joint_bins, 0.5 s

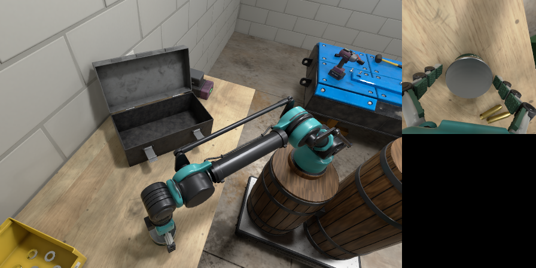R joints -50 51 96 0 90 1, 747 610 20, 0 0 -100, -75 66 0, 116. Camera 608 806 824, 16 -63 -76, -94 -34 8

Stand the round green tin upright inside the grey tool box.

128 127 129 127 127 128 159
